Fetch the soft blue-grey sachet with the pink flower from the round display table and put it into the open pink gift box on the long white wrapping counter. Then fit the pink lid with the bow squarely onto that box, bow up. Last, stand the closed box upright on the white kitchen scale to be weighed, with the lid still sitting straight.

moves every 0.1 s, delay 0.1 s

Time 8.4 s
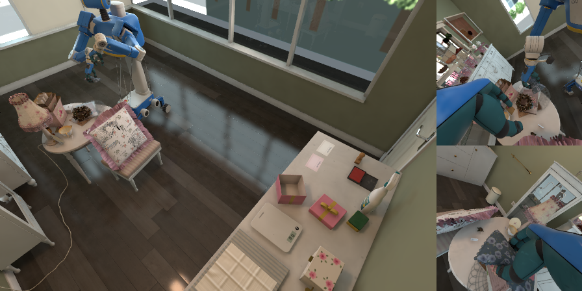C549 R232779688501600498466499406032t515523624i521569625m504571625e173762754 L276728657500600500599500485022t515479625i515428625m506456575e341727700

R478441513497523495500e478437484
R475442514497525495500t500505500m500497500e474423489
R474446514497524495500t500506499e473417497
R476451513498522496500t500508499i500496499e480423503 Le500500500
R481460511498517496500e488442506
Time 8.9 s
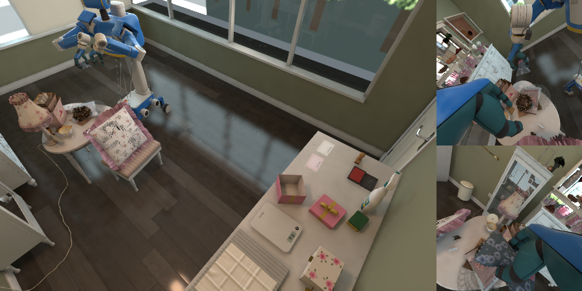C549 R220748695507599491431498428036t515520625i521570625m504572626e158719748 L276727657500600500599500485022t515479625i515428625m506456575e341727700

R487471508499512497500t500507499i500497500e494460506
R492482505500507498500e497477504
R496492502500503500500e500491501
R499497501500501500500t500506499i500497499e500499500
R500499501m500497499e500499500
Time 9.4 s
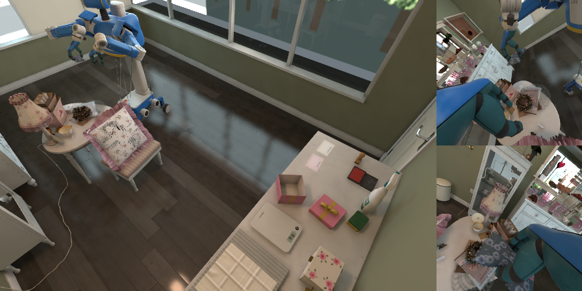C549 R215738697509599488421500439037t515520625i521571626m504572626e156708750 L276727657500600500599500485022t515479625i515428625m506456575e341727700

Rt500505499i500498499e502500499
Rt500507499i500497500
hold
Rt501509499i500495500m500496499
Rt501513498i500493499m500495499 B500503501
B501508502
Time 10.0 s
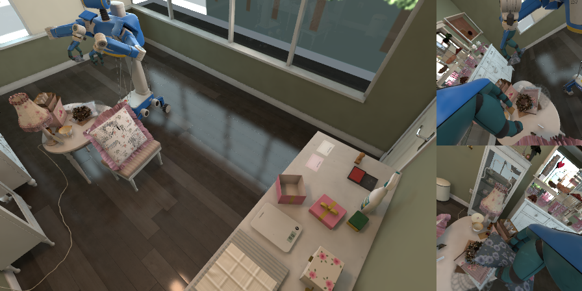C549 R216738697509599489420500439037t515520625i521571626m504572626e157708750 L276727657500600500599500485022t515479625i515428625m506456575e342727700

Rt500510499i500495499 B501515502
Rt500507499i500497499m500496499 B501521503
Rt500505499m500497499 B502527505
Rt500505499i500498499 B502532507
Rt500505499 B502538507
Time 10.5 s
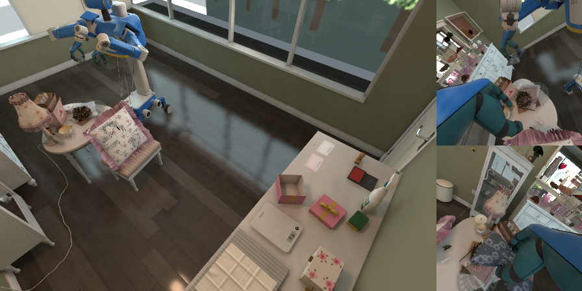C549 R225738692509599488421500438036t515520625i521570625m504571626e168708742 L286727653500600500599500486022t515479625i515428625m506456575e354727696

Ri500498500 B503543508
Rt500508499i500496500 L503499501500500500500 B503547509
Rt500511498i500495499m500496499 B503552510
B503557511
Rt500510499 B504562512
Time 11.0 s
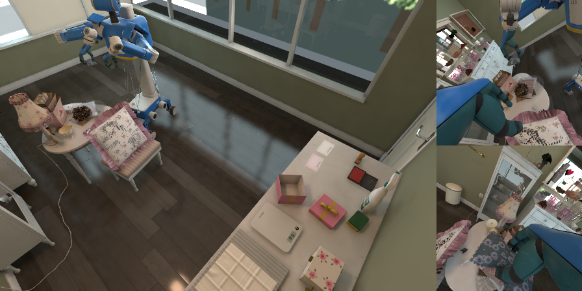C549 R251738678510599489423500436036t515520625i521570625m504571626e193708726 L313727642500600500599500489022t515479625i515428625m506456575e380727686

Rt501508499 B504564512
Rt501508499 B504567513
B504570514
Rt500507499i500497500 B504573514
Rt500506499i500498500m500497499 L501499501 B504574514
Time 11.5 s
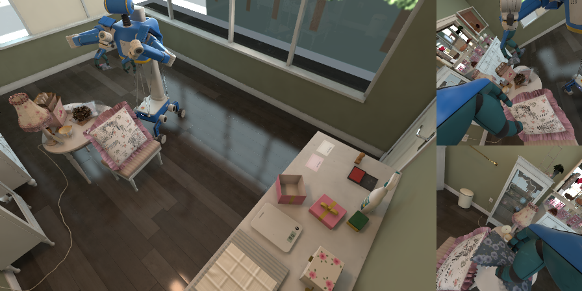C549 R288738661510599489427500432035t515521625i521570625m504571626e229708706 L352727627500600500600500494022t515479625i515428625m506456575e418727675

B504575514
Rt500505499 B504576515
B505576515
Rt500507499 B505577515
Rt500510499i499496499m500496499 B504575514
